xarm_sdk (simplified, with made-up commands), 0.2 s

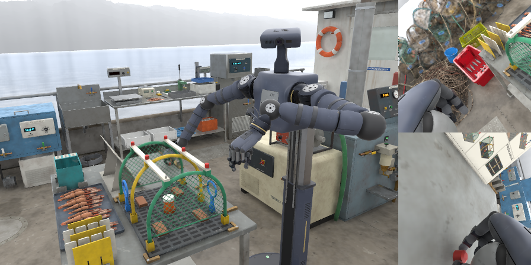R 406 -695 28, -19 -39 -90, 89 -45 0, 6, tips 15 31 124, 16 60 126, 6 44 68, -10 41 61, -21 40 55. L 500 319 411, 0 -1 -100, -100 8 0, 18, tips 15 -23 124, 15 -71 126, 7 -43 74, -10 -41 66, -22 -39 60. Base. Camera 1036 1106 829, -42 -86 -29, -90 44 -3
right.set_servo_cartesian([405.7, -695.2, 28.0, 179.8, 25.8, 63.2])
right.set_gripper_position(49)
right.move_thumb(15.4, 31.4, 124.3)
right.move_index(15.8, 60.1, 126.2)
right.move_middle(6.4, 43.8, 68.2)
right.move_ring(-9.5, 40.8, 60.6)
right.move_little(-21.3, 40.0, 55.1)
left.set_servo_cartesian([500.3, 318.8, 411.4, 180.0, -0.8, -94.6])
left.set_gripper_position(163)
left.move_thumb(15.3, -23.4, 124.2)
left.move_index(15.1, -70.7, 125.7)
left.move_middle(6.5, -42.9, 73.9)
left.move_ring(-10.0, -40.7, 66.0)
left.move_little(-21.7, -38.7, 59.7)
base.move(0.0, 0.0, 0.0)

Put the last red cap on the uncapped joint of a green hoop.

right.set_servo_cartesian([412.3, -683.3, 66.9, 179.8, 25.8, 64.7])
right.set_gripper_position(0)
right.move_thumb(15.9, 37.1, 123.7)
right.move_index(16.5, 54.7, 124.8)
right.move_middle(6.3, 43.7, 67.9)
right.move_ring(-9.6, 41.0, 60.4)
right.move_little(-21.0, 40.0, 55.1)
left.set_servo_cartesian([499.7, 318.9, 411.9, 180.0, -0.8, -94.6])
left.set_gripper_position(164)
left.move_thumb(15.4, -23.4, 124.2)
left.move_index(14.9, -69.8, 125.7)
left.move_middle(6.5, -43.0, 74.1)
left.move_little(-21.4, -38.6, 59.7)
